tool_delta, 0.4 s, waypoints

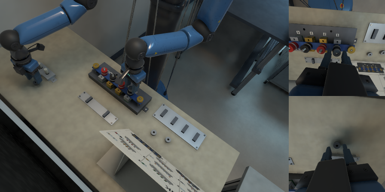R -413 748 532, 0 100 0, -92 0 40, 39. L 31 672 470, 0 100 0, 70 0 -71, 34. Base. Camera 1588, 11 84 53, 99 -13 0

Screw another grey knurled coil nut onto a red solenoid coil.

R500500500 L497522478500500460505
